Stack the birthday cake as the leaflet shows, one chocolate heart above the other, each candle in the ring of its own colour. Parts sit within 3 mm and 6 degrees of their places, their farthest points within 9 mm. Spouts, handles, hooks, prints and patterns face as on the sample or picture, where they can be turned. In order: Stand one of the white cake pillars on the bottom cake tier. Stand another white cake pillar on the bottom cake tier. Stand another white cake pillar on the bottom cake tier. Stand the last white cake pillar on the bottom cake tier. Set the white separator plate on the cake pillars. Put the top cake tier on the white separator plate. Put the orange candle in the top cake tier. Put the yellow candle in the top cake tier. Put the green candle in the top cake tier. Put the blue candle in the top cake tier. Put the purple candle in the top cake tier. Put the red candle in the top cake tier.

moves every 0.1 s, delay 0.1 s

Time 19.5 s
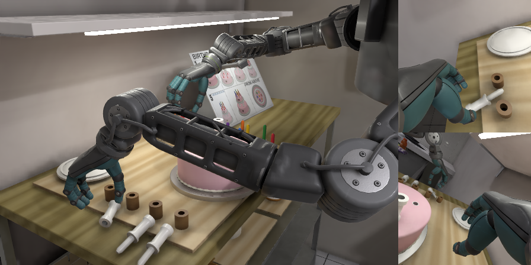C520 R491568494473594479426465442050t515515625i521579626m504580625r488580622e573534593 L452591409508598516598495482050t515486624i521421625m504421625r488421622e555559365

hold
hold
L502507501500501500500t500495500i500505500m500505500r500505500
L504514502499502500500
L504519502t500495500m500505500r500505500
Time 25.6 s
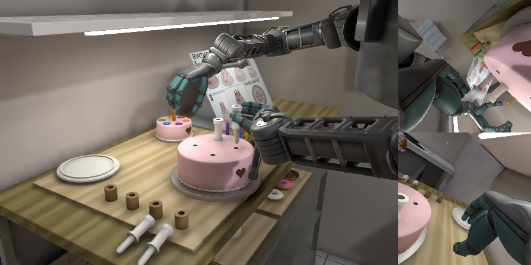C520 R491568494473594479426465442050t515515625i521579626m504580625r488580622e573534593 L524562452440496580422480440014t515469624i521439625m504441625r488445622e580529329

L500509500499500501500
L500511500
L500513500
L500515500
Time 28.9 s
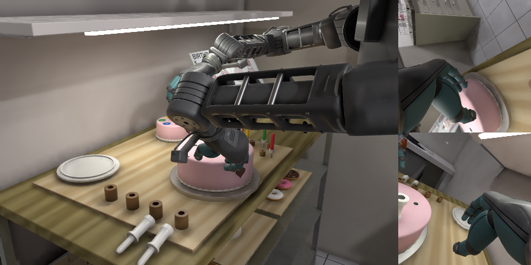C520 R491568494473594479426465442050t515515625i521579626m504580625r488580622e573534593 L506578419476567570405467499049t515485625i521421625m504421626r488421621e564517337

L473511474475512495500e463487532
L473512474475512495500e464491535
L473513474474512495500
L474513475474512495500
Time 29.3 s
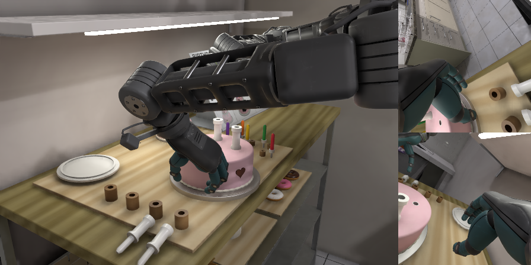C520 R491568494473594479426465442050t515515625i521579626m504580625r488580622e573534593 L494584405493592539406481527049t515485625i521421625m504421626r488421621e549513351

L475513476475512495500
L476512478476511495500
L479511481479510495500
L485509486485508497500
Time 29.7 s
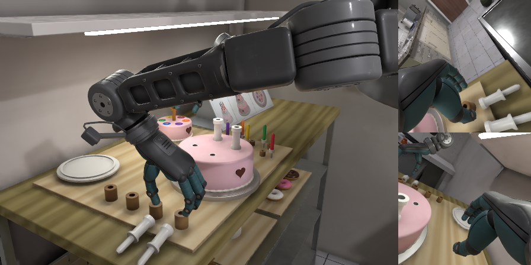C520 R491568494473594479426465442050t515515625i521579626m504580625r488580622e573534593 L484588394503600509410499544049t515485625i521421625m504421626r488421621e538513367

L491507491490506498500
L497504495495503499500
L499502499
hold
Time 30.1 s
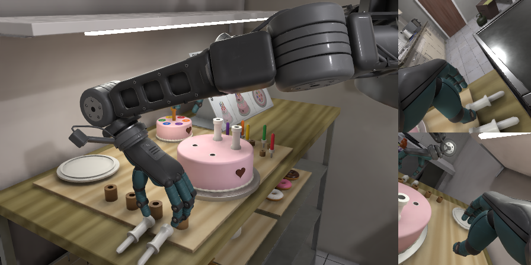C520 R491568494473594479426465442050t515515625i521579626m504580625r488580622e573534593 L483590392504600503412503547049t515485625i521421625m504421626r488421621e536514372

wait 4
L501501501
hold
L500500500
hold
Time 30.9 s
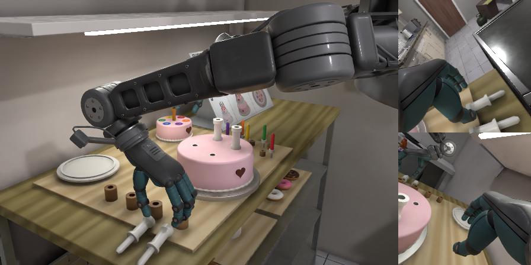C520 R491568494473594479426465442050t515515625i521579626m504580625r488580622e573534593 L483590392504600503412503547049t515485625i521421625m504421626r488421621e536514372

L500501500t500493500i500505500m500505500r500505500
L500508502
L501516503500500499500t500493500m500505500
L501520502t500495500i500505500m500505500r500505500
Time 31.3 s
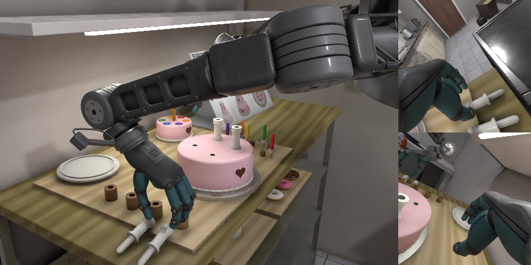C520 R491568494473594479426465442050t515515625i521579626m504580625r488580622e573534593 L483594393505600503412503547037t515478625i521426625m504427625r488426621e536516374

L501520501t500495500m500505500r500505500
L500515500t500495500i500504500m500505500
L500511500t500495500i500504500m500506500r500505500
L500506500t500495500i500504500m500505500r500505500
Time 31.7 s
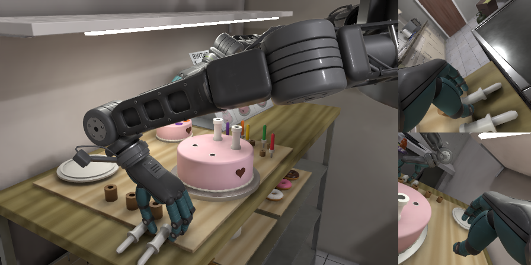C520 R491568494473594479426465442050t515515625i521579626m504580625r488580622e573534593 L483600393505600503412503547027t515473625i521430625m504432626r488431621e535520375

Lt500495500i500504501m500506500
Lt500495500i500504500m500506500r500505500
Lt500497500i500505500m500503500r500504500
Lt500500499i500507499m500500499r500505500
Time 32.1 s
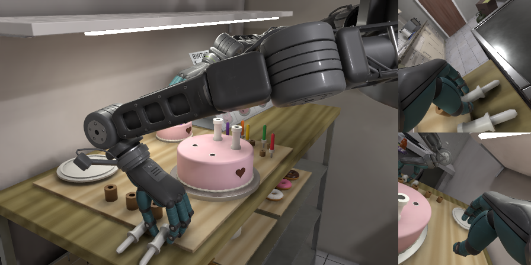C520 R491568494473594479426465442050t515515625i521579626m504580625r488580622e573534593 L483600393505600503412503547019t515470625i521435625m504437626r488437621e535520375

Lr500505500
Li500505500r500505500
Lt500493499i500501500m500503500
Lt501485497i500504499m500505499
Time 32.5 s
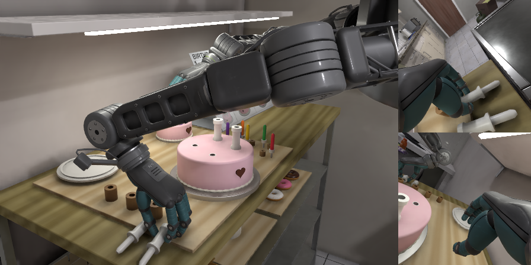C520 R491568494473594479426465442050t515515625i521579626m504580625r488580622e573534593 L483600393505600503412503547017t515470624i521439626m504437626r488443621e535520375

Lt502478494i500508497m500506498
L500499500t502479493i500510496m500507497
L500496500501500500500i500512496m501509497r500501500
L500490501
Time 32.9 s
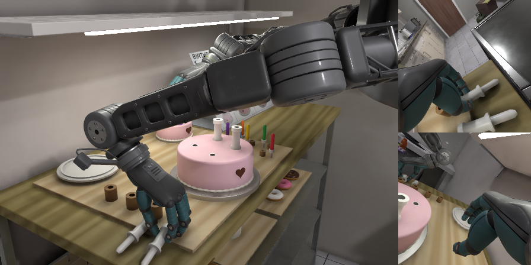C520 R491568494473594479426465442050t515515625i521579626m504580625r488580622e573534593 L483600393505600503412503547015t516467624i521438625m504436626r488443621e535520375

L501481506504498500500
L503473513509496499500t501481493
L505469522515492499500
L508468529521490498500
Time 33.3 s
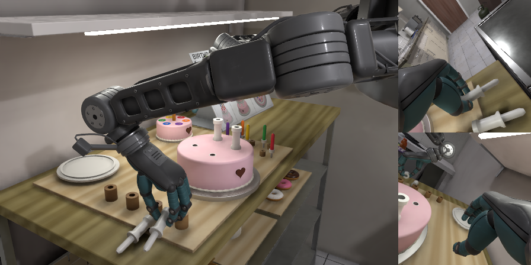C520 R491568494473594479426465442050t515515625i521579626m504580625r488580622e573534593 L485588400505598519408497540015t516467624i521439626m504437626r488444621e537516371

L509470534524488498500
L510473536526488497500e510497479
L510475537526487497500
L510475538526487498500
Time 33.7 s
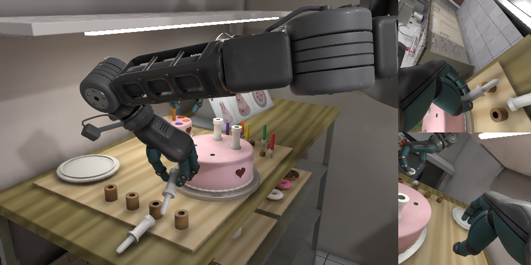C520 R491568494473594479426465442050t515515625i521579626m504580625r488580622e573534593 L488577415502587549403489524015t516467624i521439626m504437626r488444621e541514362

L511476538527487498500
L511476538527487498500
L511477539527487497500
L511478540527488498500
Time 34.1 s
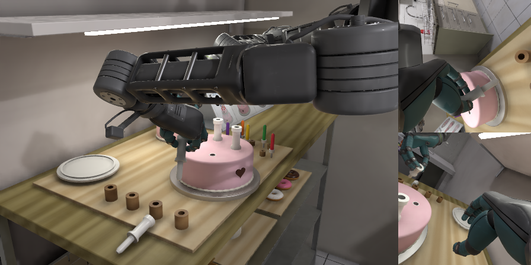C520 R491568494473594479426465442050t515515625i521579626m504580625r488580622e573534593 L493565434491560580401488498015t516467624i521439626m504437626r488444621e547519354

L512482540527488498500t501481494m500510496
L512488540527487498500e514519486
L511496538526487498500e513522489
L510502535524489498500
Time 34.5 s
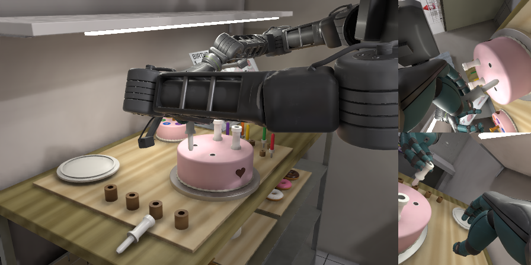C520 R491569494473594479426465442050t515515625i521579626m504580625r488580622e573534593 L497559450477528593403495478015t516468625i521439626m504437626r488444621e552526348

L508505527518492498500
L506506519512494499500
L502504509506496500500
hold
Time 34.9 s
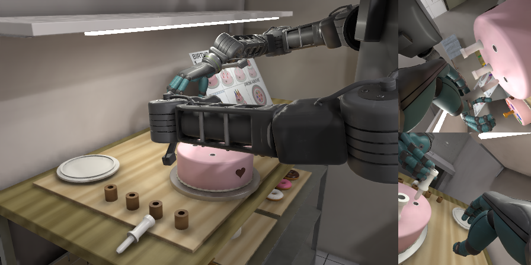C520 R491568494473594479426465442050t515515625i521579626m504580625r488580622e573534593 L499560457470515594405500470015t516468625i521439626m504437626r488444621e554534348

L500500500
hold
hold
L500503500500500502500
L500505500499500505500
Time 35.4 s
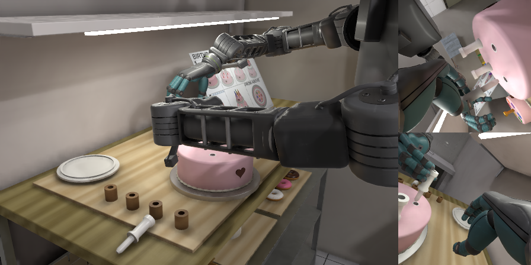C520 R491568494473594479426465442050t515515625i521579626m504580625r488580622e573534593 L498561457470514594405499470015t516468625i521439626m504437626r488444621e554534348

L500507500499500505500
L501509500499500504500
L501512500
L500513500
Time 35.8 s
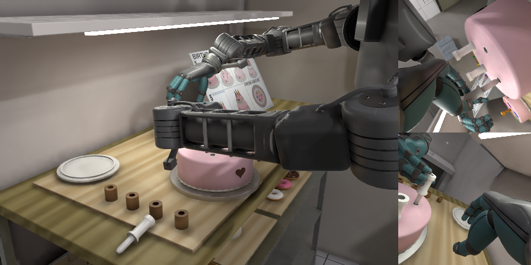C520 R491568494473594479426465442050t515515625i521579626m504580625r488580622e573534593 L499564457469514594405493470015t516468625i521439626m504437626r488444621e555535348

L500514500
L500517500
L501520500
L501520500
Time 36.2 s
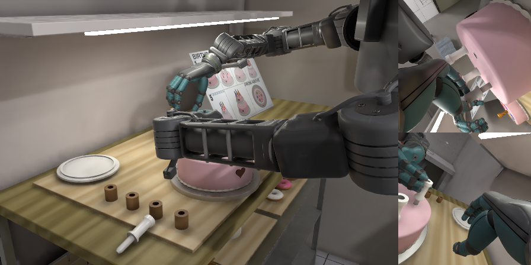C520 R491568494473594479426465442050t515515625i521579626m504580625r488580622e573534593 L499570457469513594405493470015t515468625i521439625m504437626r488444621e555537349

L501517500
L500514500
Lt504481493m500510495
hold
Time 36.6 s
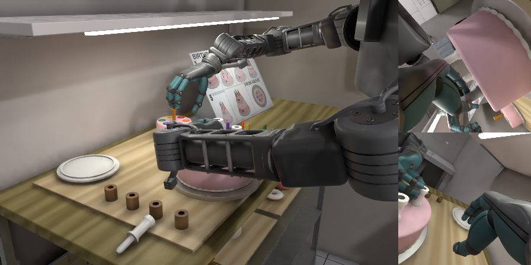C520 R491568494473594479426465442050t515515625i521579626m504580625r488580622e573534593 L498574457469513594405493470015t515468624i521439625m504438626r488444621e554539350

L501504500
hold
Lt503485496i499508497m501507497
L500502500t501495499i500503499m500502499
L500502500500500500500t500501500i500499500m500499500r500499500
L500501501t500503500i501497500m500497500r500496500
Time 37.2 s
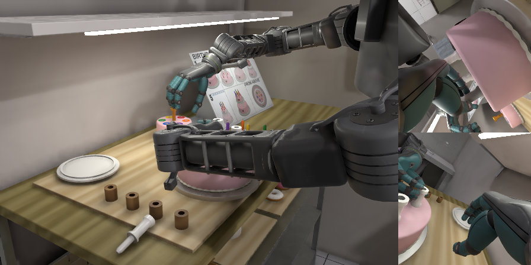C520 R491568494473594479426465442050t515515625i521579626m504580625r488580622e573534593 L498574457469513594405493470017t515470625i521439625m504437625r488444621e555539350

L501499500t500505500i500495500m500495500r500495500
L501497498t501516500i500482500m500484500r499476500
L502495494m500486500r500477500
L502493488500501500500t500510500i500488500r500485500
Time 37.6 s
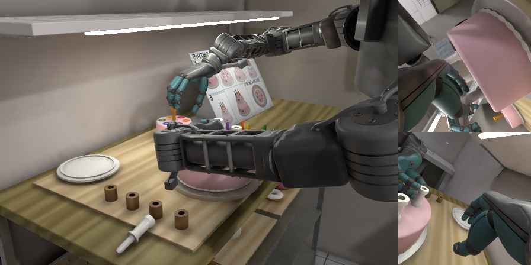C520 R491568494473594479426465442050t515515625i521579626m504580625r488580622e573534593 L499573456469513594405493470043t515482625i521424626m504424626r487425622e555539349

L502491482498502500500i500497500r500495500
L498492478493504500500
L493495474487506501500e494479498
L488500472482509502500
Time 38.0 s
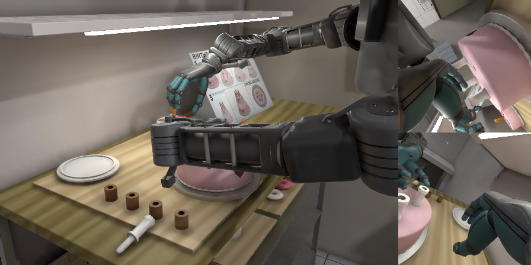C520 R491568494473594479426465442050t515515625i521579626m504580625r488580622e573534593 L499571447474522594403490476049t515485625i521421626m504421625r487421622e556533346

L484503472477511502500
L481505472475512502500
L480506472474513502500
L481508471474513502500
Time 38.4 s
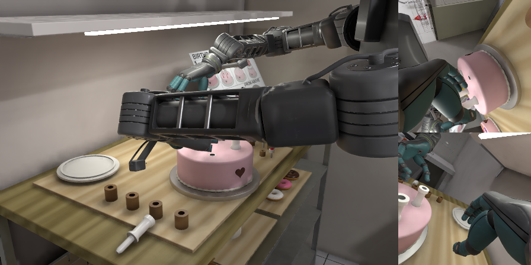C520 R491568494473594479426465442050t515515625i521579626m504580625r488580622e573534593 L492574435488552585402482497049t515485625i521421626m504421625r487421622e548525353

L482510472474512502500
L482512473474512502500
L482513474474513502500
L482514474474513503500
